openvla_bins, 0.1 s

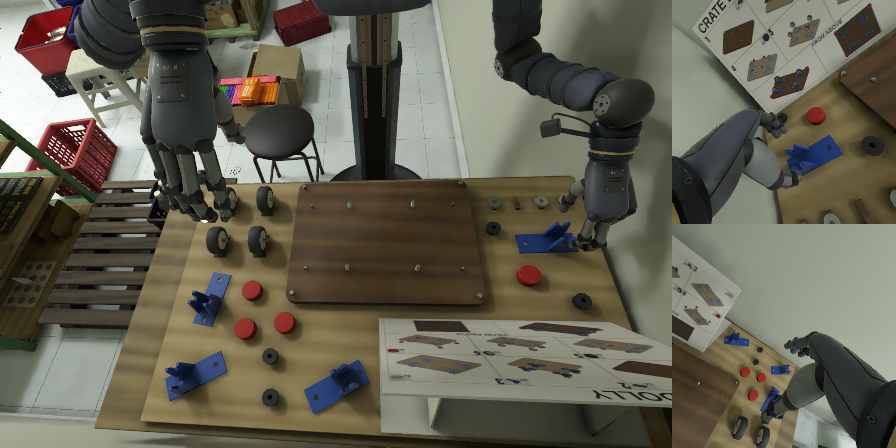R -130 -63 415, 11 50 86, -5 87 -50, 96, tips 15 -12 123, 21 106 124, 4 106 125, -13 107 122, -28 104 102. L 445 2 643, 9 51 86, 3 -86 51, 63, tips 15 -8 124, 21 -85 125, 4 -86 125, -9 -33 67, -19 -31 66. Camera 1548, -11 -50 -86

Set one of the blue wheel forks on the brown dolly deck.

128 128 128 128 128 128 255 128 128 128 128 128 128 128 128 128 128 128 128 128 128 128 128 128 128 128 128 128 167 128 128 128 128 128 128 128 128 128 128 128 128 128 128 126
